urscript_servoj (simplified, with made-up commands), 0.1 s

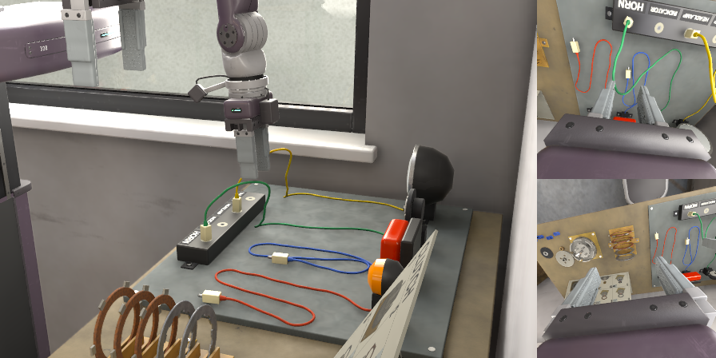R joints 9 5 20 119 0 35 -9, 357 -236 393, 0 0 -100, 0 100 0, 94. L joints -18 47 24 100 0 3 15, 418 72 174, 9 -3 -100, 5 100 -3, 40. Torso joints 941. Base. Camera 801 -902 531, -33 88 -34, 94 34 -1
right: servoj([0.1571, 0.0915, 0.3537, 2.0797, -0.0007, 0.6173, -0.1566])
right: rq_move(0)
left: servoj([-0.3151, 0.8154, 0.4255, 1.7507, -0.0015, 0.0491, 0.2687])
left: rq_move(147)
set_torso([0.941])
set_base([0.000, 0.000, 0.0000])

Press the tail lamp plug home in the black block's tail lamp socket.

right: servoj([0.1572, 0.0667, 0.3988, 2.0554, -0.0003, 0.6213, -0.1570])
left: servoj([-0.2702, 0.9931, 0.2236, 1.6361, -0.0019, 0.2332, 0.2765])
set_torso([0.942])
set_base([0.000, 0.000, -0.0001])
